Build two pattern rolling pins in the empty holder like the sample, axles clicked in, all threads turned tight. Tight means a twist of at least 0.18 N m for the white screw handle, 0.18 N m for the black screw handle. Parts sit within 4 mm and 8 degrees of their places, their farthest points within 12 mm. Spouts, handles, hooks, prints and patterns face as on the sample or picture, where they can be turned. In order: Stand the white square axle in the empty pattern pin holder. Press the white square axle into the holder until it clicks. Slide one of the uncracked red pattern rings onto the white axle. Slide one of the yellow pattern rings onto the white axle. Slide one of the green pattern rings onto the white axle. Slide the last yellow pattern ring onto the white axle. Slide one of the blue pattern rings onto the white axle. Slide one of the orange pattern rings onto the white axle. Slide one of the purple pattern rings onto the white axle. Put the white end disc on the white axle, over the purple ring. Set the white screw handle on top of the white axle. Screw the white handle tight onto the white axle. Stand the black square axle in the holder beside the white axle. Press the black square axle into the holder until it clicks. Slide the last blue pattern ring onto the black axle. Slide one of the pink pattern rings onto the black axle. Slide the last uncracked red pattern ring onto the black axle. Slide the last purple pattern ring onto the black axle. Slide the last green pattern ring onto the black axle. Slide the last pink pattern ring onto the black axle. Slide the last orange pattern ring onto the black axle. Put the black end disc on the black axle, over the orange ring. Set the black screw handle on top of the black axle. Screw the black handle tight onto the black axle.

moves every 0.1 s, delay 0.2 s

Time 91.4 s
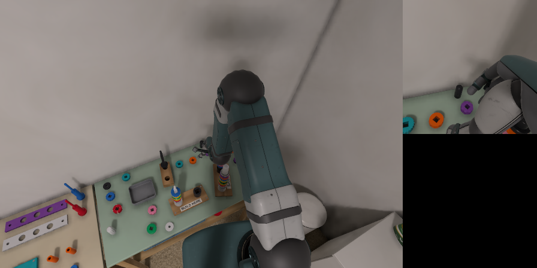C552 R505703390455588516534500594035t515512625i515581625m507544574e526572336

R536490546502511503500
R537493546502511503500
R538499544502511503500
R539513538502510503500
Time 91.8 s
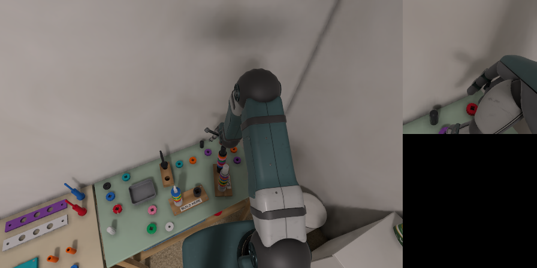C552 R522699414455585527551500586035t515512625i515581625m507544574e535574338

R538527531503510503500
R534540520503508502500
R529549509502507502500
R525554501502506502500
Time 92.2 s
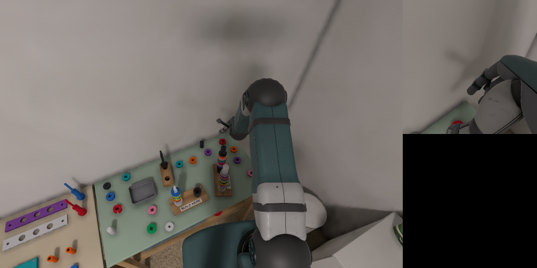C552 R535709426455582535561500579035t515512625i515581625m507544574e543588345

R522556498502505501500
R522557497501505501500
R521556496501505502500
R520552496502505502500
